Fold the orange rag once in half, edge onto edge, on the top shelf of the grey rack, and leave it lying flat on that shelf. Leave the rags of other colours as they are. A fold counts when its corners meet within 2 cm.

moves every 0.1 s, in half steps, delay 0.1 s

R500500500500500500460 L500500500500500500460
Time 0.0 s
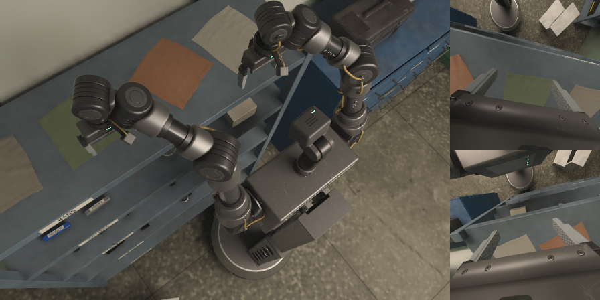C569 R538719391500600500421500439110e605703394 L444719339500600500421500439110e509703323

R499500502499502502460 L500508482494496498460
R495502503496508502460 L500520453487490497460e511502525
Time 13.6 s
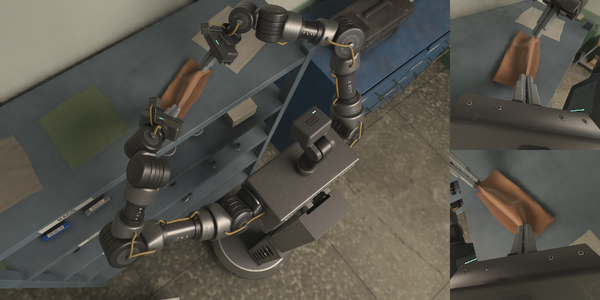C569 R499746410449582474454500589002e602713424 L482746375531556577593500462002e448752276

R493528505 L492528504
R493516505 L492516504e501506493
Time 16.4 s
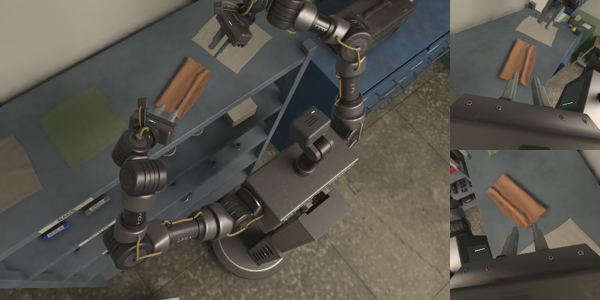C569 R507730416449582474454500589028e606709419 L477730367532556577592500462028e455743276

R504500498 L504500498
hold
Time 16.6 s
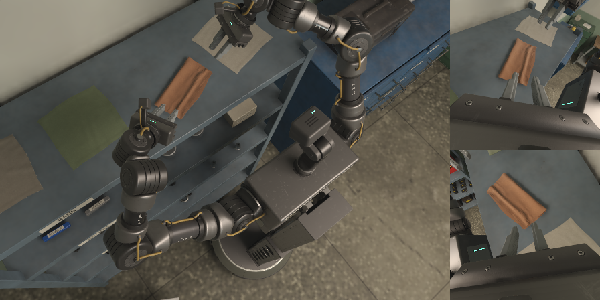C569 R508730416449582474454500589028e607709419 L477730367532556577592500462028e455743276

hold
hold
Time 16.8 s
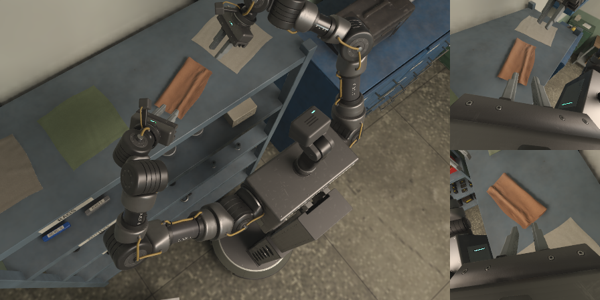C569 R508730416449582474454500589028e607709419 L478730367532556577592500462028e455743275

hold
hold
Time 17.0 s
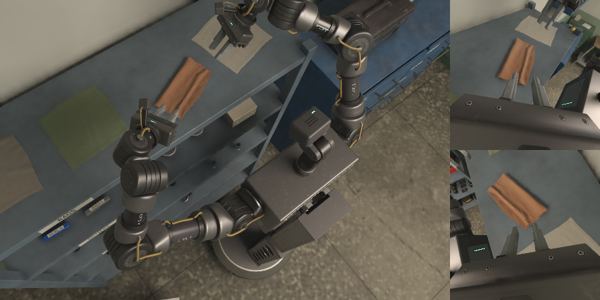C569 R508730416449582474454500589028e607709419 L478730366532556577592500462028e455743275

hold
hold
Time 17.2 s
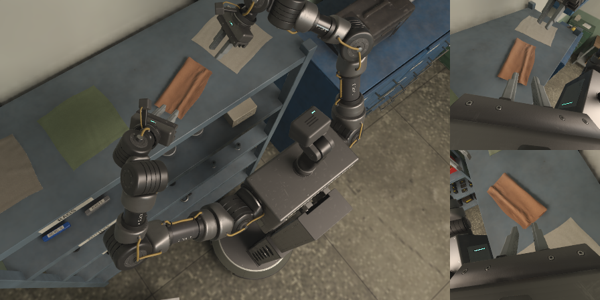C569 R508730416449582474454500589028e607709419 L478730366532556577592500462028e455743275

hold
hold
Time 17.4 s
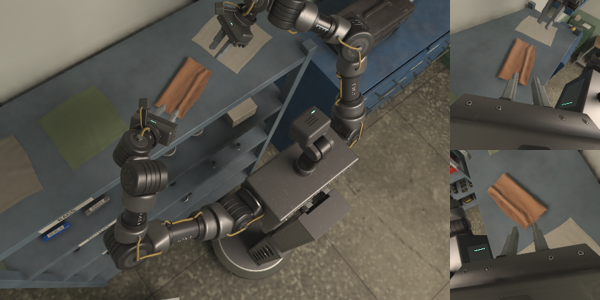C569 R508730416449582474454500589028e607709419 L478730367532556577592500462028e455743275

hold
L500500500
done
